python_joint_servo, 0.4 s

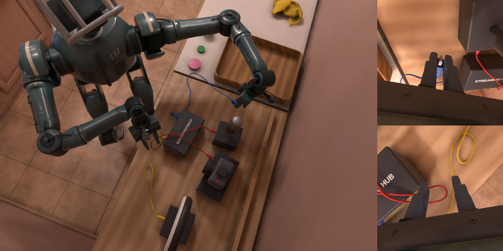R joints 88 4 -84 102 -119 94 84, 433 86 122, 46 9 -88, 21 -98 1, 38. L joints 114 83 -106 87 -74 99 36, 394 489 144, -3 -24 -97, 52 -83 19, 11. Torso joints 311. Base. Camera 727 75 1171, -29 16 -94, 35 94 5
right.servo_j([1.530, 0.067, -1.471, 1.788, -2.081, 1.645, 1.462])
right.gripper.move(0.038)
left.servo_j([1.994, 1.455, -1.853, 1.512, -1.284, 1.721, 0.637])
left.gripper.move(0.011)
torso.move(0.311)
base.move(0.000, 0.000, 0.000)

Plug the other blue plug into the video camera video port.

right.servo_j([1.532, 0.075, -1.437, 1.800, -2.074, 1.637, 1.491])
left.servo_j([2.115, 1.424, -1.868, 1.659, -1.118, 1.726, 0.576])
left.gripper.move(0.000)
